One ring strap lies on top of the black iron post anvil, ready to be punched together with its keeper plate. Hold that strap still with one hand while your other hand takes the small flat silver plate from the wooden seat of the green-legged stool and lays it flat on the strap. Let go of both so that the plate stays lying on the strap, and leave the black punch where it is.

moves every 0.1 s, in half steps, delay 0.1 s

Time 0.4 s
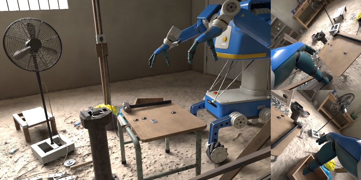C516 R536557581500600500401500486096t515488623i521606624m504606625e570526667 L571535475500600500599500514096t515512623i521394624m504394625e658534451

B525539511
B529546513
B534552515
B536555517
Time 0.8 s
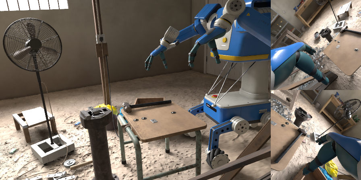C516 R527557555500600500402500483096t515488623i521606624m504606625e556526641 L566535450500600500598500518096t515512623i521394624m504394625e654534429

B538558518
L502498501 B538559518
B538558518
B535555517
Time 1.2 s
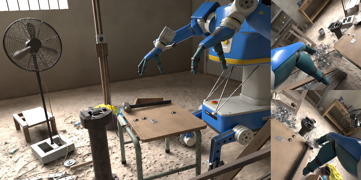C516 R517557526500600500402500478096t515488623i521606624m504606625e545526618 L561535423500600500598500522096t515512623i521394624m504394625e650534409

B533551516
B529544513
B524536511
B518527509
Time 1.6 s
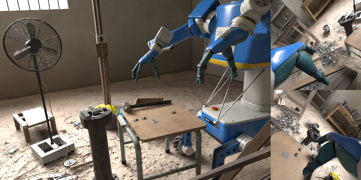C516 R509557496500600501403500474096t515488623i521606624m504606625e531526585 L558536395500600501596500526096t515512623i521394624m504394625e647534383

B511517506
B505508502
hold
hold
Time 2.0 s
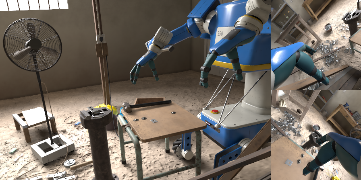C516 R508557490500600500404500473096t515488623i521606624m504606625e529526579 L557535390500600500596500527096t515512623i521394624m504394625e646534377

hold
hold
hold
hold
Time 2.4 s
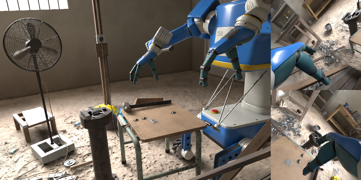C516 R508557490500600500404500473096t515488623i521606624m504606625e529526579 L557535390500600500596500527096t515512623i521394624m504394625e646534377

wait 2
Lt517491502i501493497m500497500
Lt548461497i502480490m500484497
Lt559431479i504471482m500471491
Lt537412459i505469476m500463482
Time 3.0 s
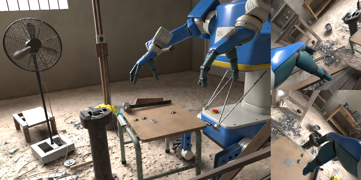C516 R508557490500600500404500473096t515488623i521606624m504606625e529526579 L557535390500600500596500527093t550491624i522382619m504383624e646534378

Lt498421456i503481482m500471481
Lt480451471m500485489
Lt481478488i501497496m500493493
Lt490493497
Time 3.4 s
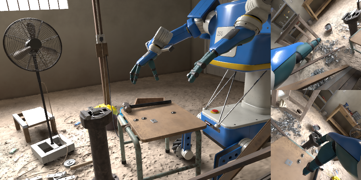C516 R508557490500600500404500473096t515488623i521606624m504606625e529526579 L557535390500600500596500527033t564402577i526360601m504348605e646534378

Lt493496499
Ri499500500m500493500 Lm500501500
Ri497500500m500467494 Lm500497496
Ri495500500m501445473 Lt499499499
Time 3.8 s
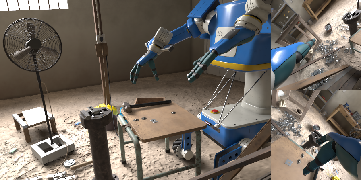C516 R508557490500600500404500473096t515488623i521606624m504601625e529526579 L557535390500600500596500527026t556397576i527360601m504351608e646534378

Ri495500500m502450457
Rm502473461 Lt501500499
hold
Rm500498492
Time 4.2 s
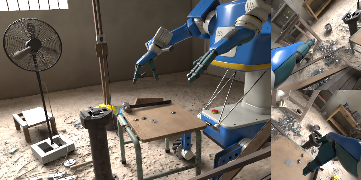C516 R508557490500600500404500473072t515488623i516605624m506546585e529526579 L557535390500600500596500527026t556396575i527360601m504350606e646534378

Rm500499494 Lt499500500m500501500
Lt499500500m500497496
hold
hold
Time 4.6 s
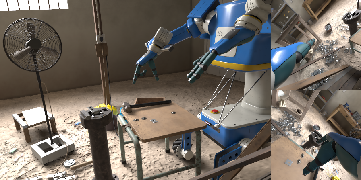C516 R508557490500600500404500473072t515488623i515605624m506544574e529526579 L557535390500600500596500527026t555396574i527360601m504351608e646534378

hold
Li500497496
hold
Rt500505502i500490502 L500498503
R503502500t500512501i500483498 L491500510500502500500
R503506500i500484497 L476504524500506500500
R505516497t500511499i500487488 L455510545501512501500
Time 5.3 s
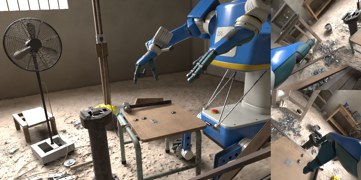C516 R508557490500600500404500473056t515496625i515591624m506543574e529527579 L556536391500600500596500526026t555396574i526360601m504350606e644534377

R508524497500498500500t500510494i501488485 L434518565501516501500
R510528495t500512487i501490488 L425522575501520501500
R510528495500498500500t500511484i500498494 L421522577501520501500
R510528495t501511487i500498498 L421524577503520503500
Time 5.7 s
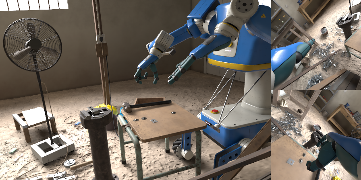C516 R509562489500600500404500472034t516511616i516576608m506543574e530530578 L543540404500600501599499515026t555396574i526360601m504350606e629534376

R510528495500498500500t500501501i501495499 L421524577503520503500e411524522
R510528495499498501500t500507503i502487496m500500498 L424524577503520503500
R510528495499498501500t500503498i500501500m500500501 L424524577503520503500
R507528495t501511493i501496499m500500499 L422524575503520503500
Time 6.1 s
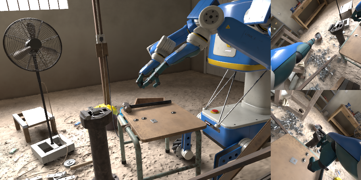C516 R511569487500600500404500471022t516519612i517568606m506543573e532533578 L527546419500600503600500501026t555396574i526360601m504350606e611538381

R507528495500498500500t500497496i499505502m500500501 L422526575503520503500
R508528497500496500500t500498499i500501501 L422526575503520503500
R508528497i499504501 L422526575503520503500
R508530497 L422526575503520503500
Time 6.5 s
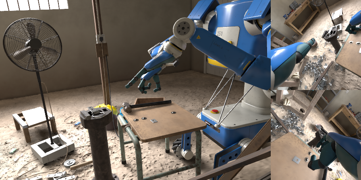C516 R513575486500600500405500469022t516520606i517572607m506543574e534536578 L510552434500600505599500487026t555396574i526360601m504350606e595540389

R507530495 L422530575503520503500
R507528495500498500500 L424530574503520503500
R507528495e504506501 L424530574503520503500
R507530498500498500500 L424532574502520504500
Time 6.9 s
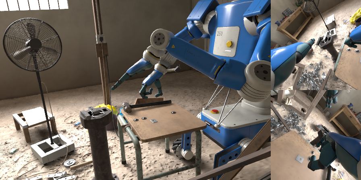C516 R514582485500600501405500468023t516520606i516573607m506543574e535538577 L494558449501600506596501473026t555396574i526360601m504350606e582540400

R505528497499498501500 L424534574502518504500
R507530498 L424536574503518503500
R503528497499498499500 L426536571503520503500
R504530498499498499500 L428542570504520504500
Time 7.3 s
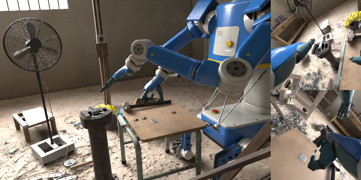C516 R515588485500600500406500467023t516520606i516573607m506543574e537541577 L479566464501600508592502460026t555396574i526359601m504350606e569538414

R504530498500496500500 L430546567504518504500
R503526500 L438548560503516503500
R501522499 L449546548503516503500
R503514500 L469540529503512503500
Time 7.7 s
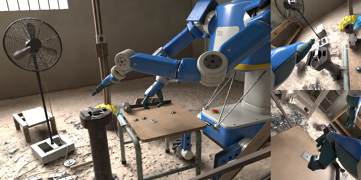C516 R515594484500600500406500465023t516520606i516573607m506543574e539543577 L465575477501600509586504449026t555396574i526359601m504350606e560533430

R501508499 L487530512
R500502500 L497514503
hold
hold
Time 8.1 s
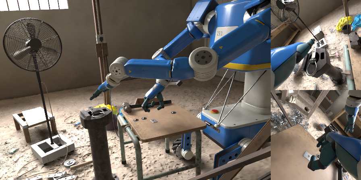C516 R515597484500600500406500465023t516520606i516573607m506543574e539544577 L462581480501599510584505445026t555396574i526359601m504350606e559532433

hold
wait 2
R501494499 L501494499500502500500
hold
L501494499
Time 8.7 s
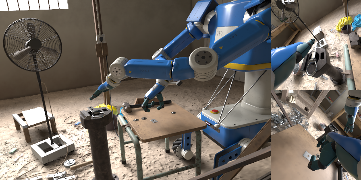C516 R515596484500600500406500465023t516520606i516573607m506543574e539543577 L462581480501599510583505445027t555396574i526359601m504350606e559532433

hold
hold
R503506500 L503504500
R504522498500498500500 L503518500
R504536498 L504534501
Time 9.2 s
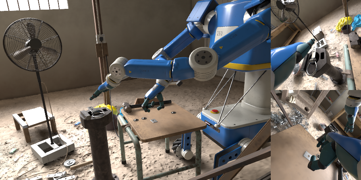C516 R516598484500600500406500465023t516520606i516573607m506543574e540544577 L462582479501599510583505445027t555396574i526359601m504350606e559532434

R503544500499496501500 L503542500
R503544500 L503540500
R501540501 L503534500
R501528499500498500500 L503526500
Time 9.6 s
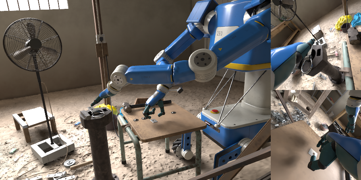C516 R516607484500600500407500463023t516520606i516573607m506543574e542548577 L462591479501599510583505445027t555396574i526359600m504350606e559534437

L501518501
R500502500 L501508501
hold
hold
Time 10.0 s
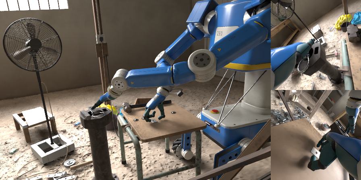C516 R516609484500600500407500462023t516520606i516573607m506543574e543548577 L462594480501599510583505445027t555396574i526359600m504350606e559534438

R500498500 L501498499m501497496
R500500500
L503498500m501497495
R503500500 L503500500m500496495
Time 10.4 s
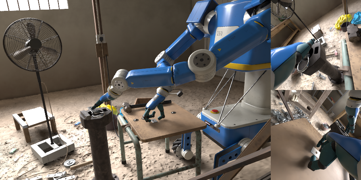C516 R516610484500600500407500462023t516520606i516573607m506543574e543548577 L462594480500599510583505445027t555396574i526359600m505349606e559534438

R503502500 Lm500496494
Lm500496494
Lm500497494
L501498501m500497494
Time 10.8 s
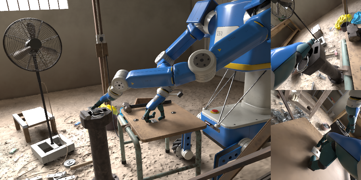C516 R516610484500600500407500462023t516520606i516573607m506543574e543549577 L462594480500599510583505445028t555396574i526359600m505347603e559535438

hold
Lm500498497
L501498499
R501498499 L501500499
R501500499 Lm499499498
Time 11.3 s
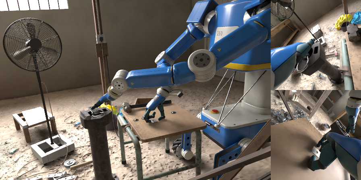C516 R516610484500600500407500462023t516520606i516573607m506543574e543549577 L462595480500599510583505445028t555396574i526359600m505347603e559534439

R500502500 L503500500m499499498
hold
Lm499499497
Ri500500501 Lm499499497
Lm499499496
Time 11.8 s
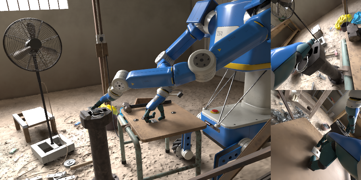C516 R516611484500600500407500462023t516520606i517573607m506543574e543549577 L462595480500599511583506445028t555396574i526359600m504348603e559535439

hold
Rt501505500i501495501 Lm500502499
L501498501m500501498
Ri500495500 Lm500499501
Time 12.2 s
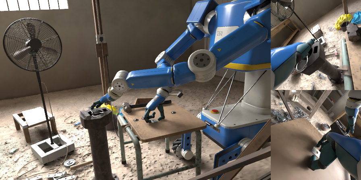C516 R515611484500600499407500462018t517524606i517570608m506543574e543549577 L462595480500599510583505445028t555396574i526359600m504348600e559535439

R503500500t500503500i500495500 Lm500499501
Ri500495500 L500498500
Rt499497500i500495500 Lm501501502
Ri501495500 L503500500m501501502
